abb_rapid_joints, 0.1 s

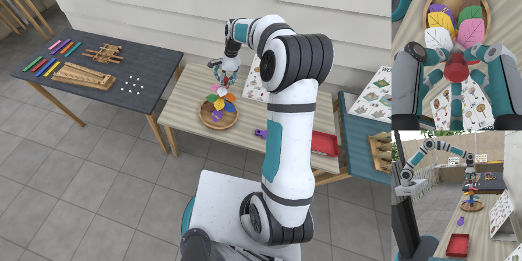R joints -18 40 77 0 63 36, 665 197 1036, 0 0 -100, 95 -32 0, 45, tips 0 -30 146, 29 -10 147, 18 25 147, -18 25 146, -29 -10 147. Torso joints 721. Camera 7 203 1649, 47 11 -88, 23 -97 0
MoveAbsJ [-17.9,39.5,77.1,0.1,63.3,36.3], vmax, fine, tool0;
g_MoveTo 45.3;
Set_thumb [0.0,-30.5,146.4];
Set_index [29.0,-9.7,146.6];
Set_middle [17.9,25.0,146.6];
Set_ring [-18.5,24.6,146.5];
Set_little [-29.2,-9.7,146.8];
Set_torso [721.1];

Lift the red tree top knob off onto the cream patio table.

MoveAbsJ [-18.0,39.7,76.8,0.1,63.6,62.9], vmax, fine, tool0;
g_MoveTo 45.1;
Set_thumb [0.0,-30.1,146.4];
Set_index [28.3,-9.5,146.6];
Set_middle [18.0,25.1,146.6];
Set_ring [-18.6,24.7,146.4];
Set_little [-28.7,-9.3,146.7];
